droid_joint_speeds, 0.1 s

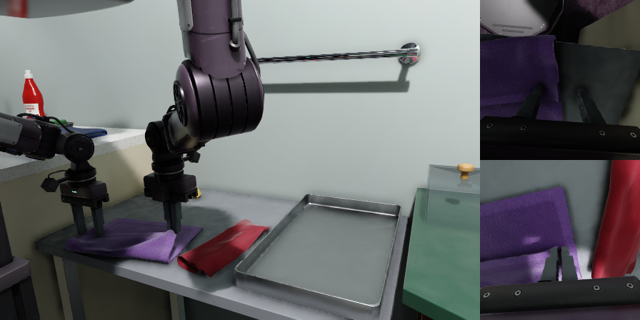R joints 6 2 -47 75 -21 -76 68, 336 44 767, 0 0 -100, 0 -100 0, 5. L joints -23 9 6 93 -29 -67 25, 296 269 738, 0 -2 -100, 1 100 -2, 53. Torso joints 871. Base. Camera -257 -432 1104, 86 44 -25, 44 -90 -4

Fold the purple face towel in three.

[-0.05, 0.05, 0.02, 0.11, -0.02, -0.04, 0.00, 0.72, -0.01, 0.00, -0.02, 0.05, 0.03, -0.06, 0.03, 0.54, 0.000, 0.000, 0.000, 0.00]
